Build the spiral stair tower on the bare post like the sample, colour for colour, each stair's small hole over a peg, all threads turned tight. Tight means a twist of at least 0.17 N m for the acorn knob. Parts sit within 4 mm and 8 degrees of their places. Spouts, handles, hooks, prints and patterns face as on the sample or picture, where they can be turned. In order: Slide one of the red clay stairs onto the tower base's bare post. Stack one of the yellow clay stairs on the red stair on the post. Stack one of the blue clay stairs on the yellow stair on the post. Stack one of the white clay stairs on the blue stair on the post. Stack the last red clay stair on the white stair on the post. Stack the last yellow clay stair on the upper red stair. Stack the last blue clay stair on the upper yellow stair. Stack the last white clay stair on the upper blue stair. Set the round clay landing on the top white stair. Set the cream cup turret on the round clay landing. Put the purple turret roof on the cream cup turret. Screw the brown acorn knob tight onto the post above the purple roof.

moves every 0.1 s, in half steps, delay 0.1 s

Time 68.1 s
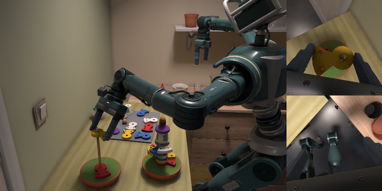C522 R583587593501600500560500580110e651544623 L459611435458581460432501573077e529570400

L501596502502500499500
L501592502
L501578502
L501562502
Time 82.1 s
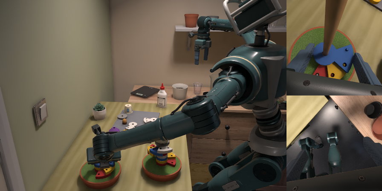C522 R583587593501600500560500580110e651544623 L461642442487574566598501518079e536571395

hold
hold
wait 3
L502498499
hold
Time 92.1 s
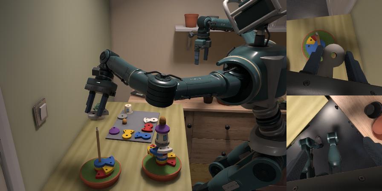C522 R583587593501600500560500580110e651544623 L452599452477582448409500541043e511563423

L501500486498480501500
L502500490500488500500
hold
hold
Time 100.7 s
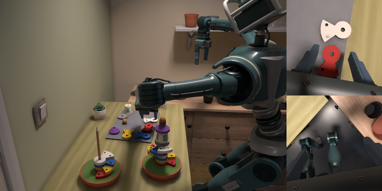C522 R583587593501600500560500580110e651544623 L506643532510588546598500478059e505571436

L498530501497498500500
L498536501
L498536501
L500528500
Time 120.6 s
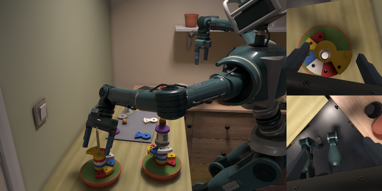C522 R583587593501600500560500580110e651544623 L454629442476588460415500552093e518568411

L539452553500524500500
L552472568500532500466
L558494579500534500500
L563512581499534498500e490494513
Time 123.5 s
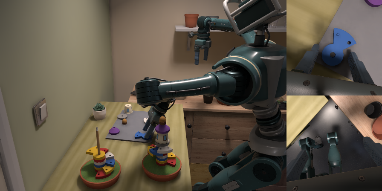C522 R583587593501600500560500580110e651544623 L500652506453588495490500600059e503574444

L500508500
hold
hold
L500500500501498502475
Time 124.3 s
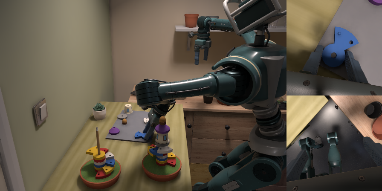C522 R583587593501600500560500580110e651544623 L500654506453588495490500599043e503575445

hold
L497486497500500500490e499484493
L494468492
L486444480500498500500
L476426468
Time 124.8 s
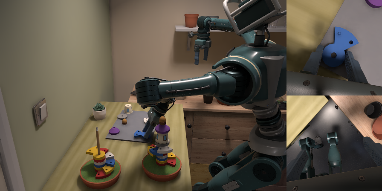C522 R583587593501600500560500580110e651544623 L500651505453588495490500599043e503572443

L463416453500496500500
L457418442500496500500
L452426431500496500500
L447432427500496500500
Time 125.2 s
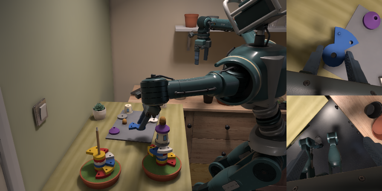C522 R583587593501600500560500580110e651544623 L492632494454588494487500599043e511566422

L447438424498494501500
L444438421498494501500
L444440421498494501500
L446440420498494501500
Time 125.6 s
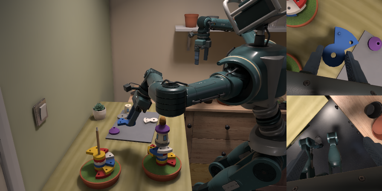C522 R583587593501600500560500580110e651544623 L482620479454588493484500599043e519566410

L446438420498494501500
L448438423500494500500
L455442431501494502500
L463450440500494503500
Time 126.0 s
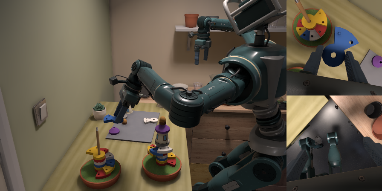C522 R583587593501600500560500580110e651544623 L471607462454588491480500598043e528569401

L472462458
L484478474
L492490491
hold
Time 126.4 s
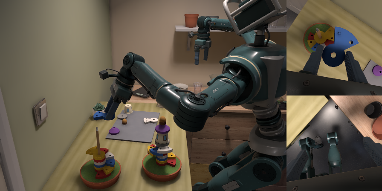C522 R583587593501600500560500580110e651544623 L465599452454588489477500597043e531570398

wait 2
L500500500
hold
L502500490
L506500476
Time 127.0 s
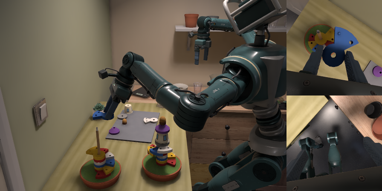C522 R583587593501600500560500580110e651544623 L465599452454588489477500597043e531570398

L511498454e530524480
L514498436e542532472
L516500432e546536471
L515500437e542530478
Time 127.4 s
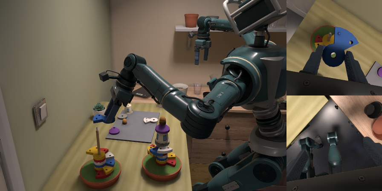C522 R583587593501600500560500580110e651544623 L467599443454588489477500597043e537574394

L511500454
L508500472
L503500487
hold
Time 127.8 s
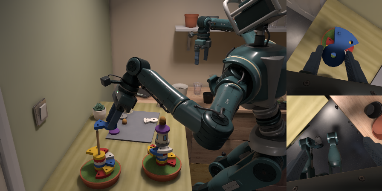C522 R583587593501600500560500580110e651544623 L470599433454588489477500597043e544579390

L500500500
hold
L500500500
L495500494
L491500486
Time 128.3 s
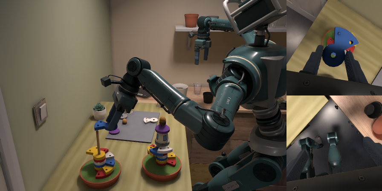C522 R583587593501600500560500580110e651544623 L469599433454588489477500597043e544579390

L484500477
L480500473
L482498476500498500500
L489498483
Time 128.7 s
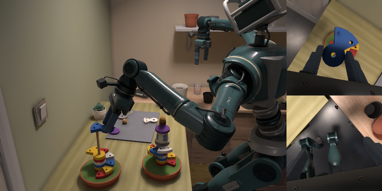C522 R583587593501600500560500580110e651544623 L466599429454588489477500597043e545579390

hold
hold
hold
L492500509
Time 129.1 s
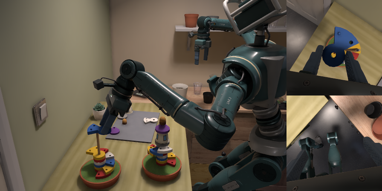C522 R583587593501600500560500580110e651544623 L465599427454588489476500597043e545579390

L484500521
L475502539
L469504550
L469508547
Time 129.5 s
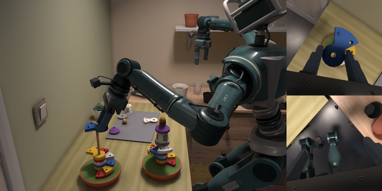C522 R583587593501600500560500580110e651544623 L461599432454588489476500597043e541576392

L474510540500502500500
L484516524
L493520511
L498524501
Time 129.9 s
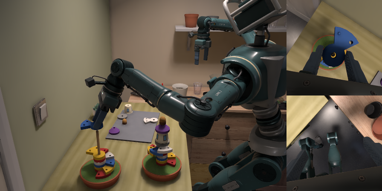C522 R583587593501600500560500580110e651544623 L456603439454588489477500597043e534572396

L500528500
L500534500
L500544500
L502562499
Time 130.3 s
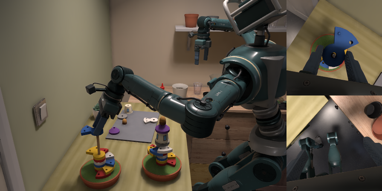C522 R583587593501600500560500580110e651544623 L456609439454588489477500597043e535573395

L502572499
L500568500e504508499
L500556500e501508502
L500540500
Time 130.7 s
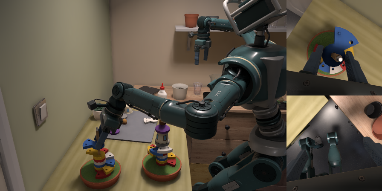C522 R583587593501600500560500580110e651544623 L456623439454588489477501597043e536574395

L500526500
L500520500
L500514500
L500512500
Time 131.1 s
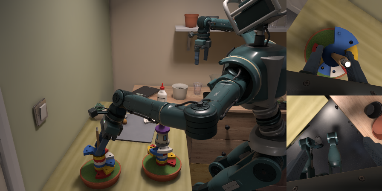C522 R583587593501600500560500580110e651544623 L456629439454588489477500597043e536574395

L500510500
L500506500
L500504500500500500516
hold
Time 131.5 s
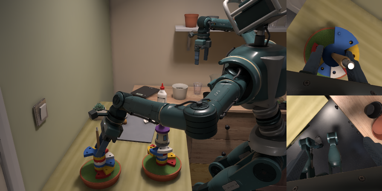C522 R583587593501600500560500580110e651544623 L456630439454588489477500597044e536574395

hold
hold
hold
hold
L503486503
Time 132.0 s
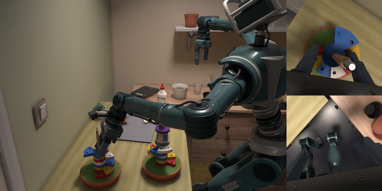C522 R583587593501600500560500580110e651544623 L456631439454588489477500597059e536574395

L505472509
L515454527
L527446548
L538454570
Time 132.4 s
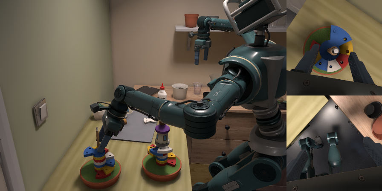C522 R583587593501600500560500580110e651544623 L458624443454588489477500597059e535574395

L545470585
L550488594500502500500
L551500595499504498500
L550510597500504497500
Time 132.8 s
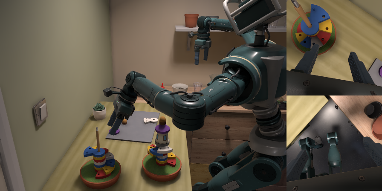C522 R583587593501600500560500580110e651544623 L468618462454588489478500598059e529570400

L550514597502504499500e450472558
L551520595500504500500e448468565
L550522594500506500500
L550526594
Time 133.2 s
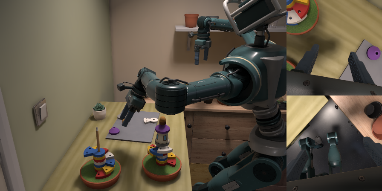C522 R583587593501600500560500580110e651544623 L478621482453588491481500598059e518564412

L550528594502504499500
L550530594502506499500
L549532592502506499500e464494601
L548532591500506500500e471496605
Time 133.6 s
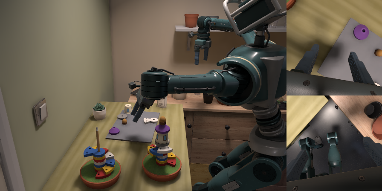C522 R583587593501600500560500580110e651544623 L488628503453588493485500599059e507562432

L549534592500506500500e478504610
L549534592500506500500e486512611
L550534591502506499500e496516610
L550536591502506499500
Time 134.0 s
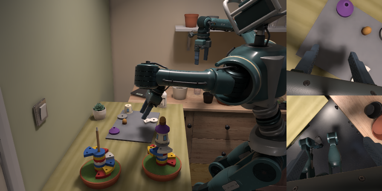C522 R583587593501600500560500580110e651544623 L499635522453588494489501599059e502562455

L549534589502508499500
L544530580500506500500
L538524567500506500500
L528514549
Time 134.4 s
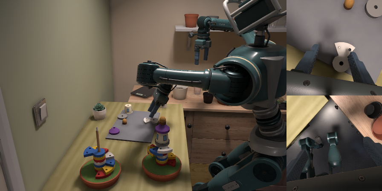C522 R583587593501600500560500580110e651544623 L508642540453588496493501600059e504567477

L517508530
L507504512
hold
hold
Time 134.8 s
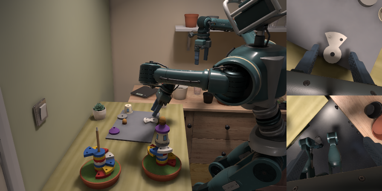C522 R583587593501600500560500580110e651544623 L512643546453588497494500600059e506570485

L500508500
L501518502
L501530502500498500500
L501536502e505512512
L500534500e502512506
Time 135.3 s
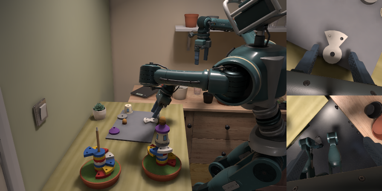C522 R583587593501600500560500580110e651544623 L512647546453588497494500600059e506572485

L500528500
L500522500
L500514500
L500508500
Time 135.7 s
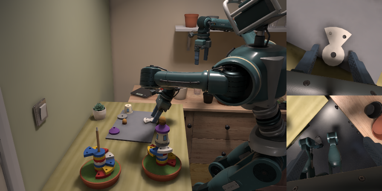C522 R583587593501600500560500580110e651544623 L512654546453588497493500600059e507575487

hold
hold
L500498500500500500475
hold
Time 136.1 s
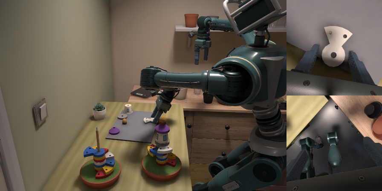C522 R583587593501600500560500580110e651544623 L512654546453588497494500600059e507575487

hold
hold
hold
hold
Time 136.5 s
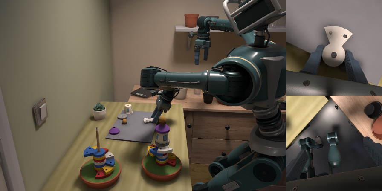C522 R583587593501600500560500580110e651544623 L512654546453588497493500600043e507575487

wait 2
L497488497
L495470491
L489444481
L481424469
L474412457
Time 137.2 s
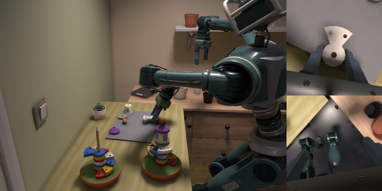C522 R583587593501600500560500580110e651544623 L511648544453588497494500600043e506572484

L469412445e485442424
L466416435
L462420430
L459426427
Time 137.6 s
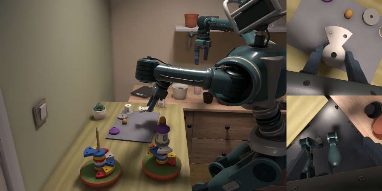C522 R583587593501600500560500580110e651544623 L504629533453588497494500600043e503560468

L457432424
L455438418
L452444418e520488397
L451450413500496500500e527494399
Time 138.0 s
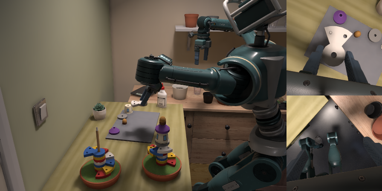C522 R583587593501600500560500580110e651544623 L496614516454589497494500600043e504555446

L449454412500494500500e531504403
L447460409498490501500e533514412
L444466409498486501500e533518425
L444472406498482501500e534522432
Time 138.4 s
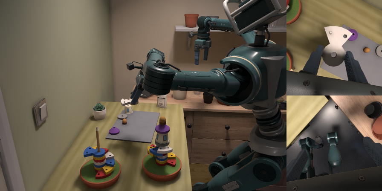C522 R583587593501600500560500580110e651544623 L485605497454589496490500599043e511556425

L444476406500480500500e534524440
L443480404500476500500e533522446
L442486403498474501500
L443492401498474501500
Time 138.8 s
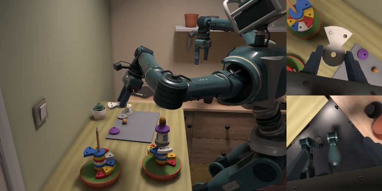C522 R583587593501600500560500580110e651544623 L473599477455589489475500597043e518561412

L444496403498474501500
L451500411498474501500
L461504423498476501500
L474504444500484500500
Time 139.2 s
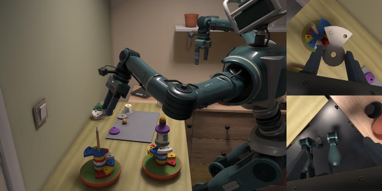C522 R583587593501600500560500580110e651544623 L462599456458589480457500590043e523565405

L484502466500490500500
L493500485
hold
hold
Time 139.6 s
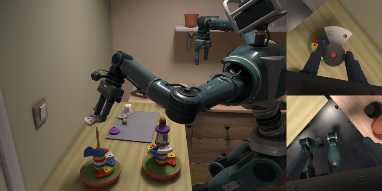C522 R583587593501600500560500580110e651544623 L458599448460589476449501586043e525567403

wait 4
L501498502
hold
hold
hold
L497502490
L493502477
L490506464
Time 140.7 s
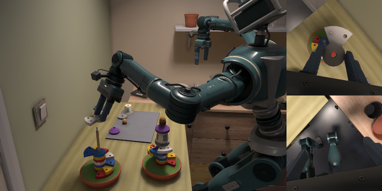C522 R583587593501600500560500580110e651544623 L458599447460589476450501586043e525567403

L488510458501498502500
L493516470
L496520485
L500524497
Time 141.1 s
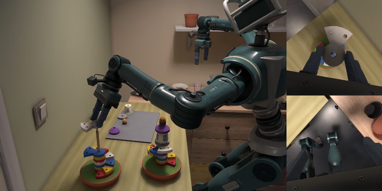C522 R583587593501600500560500580110e651544623 L456601440460589476449500586043e529569400

L500528500
L500532500
L500538500
L500552500
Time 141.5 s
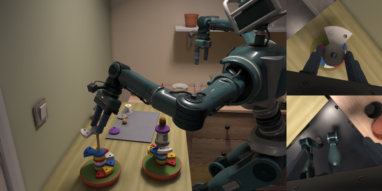C522 R583587593501600500560500580110e651544623 L456608439460588476449500586043e530570399

L500564500
L500562500
L500550500
L501536502
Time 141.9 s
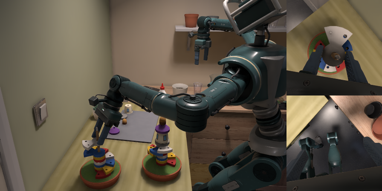C522 R583587593501600500560500580110e651544623 L456619439460588476449500586043e530571399

L501526502
L500518500
L500514500
L500512500
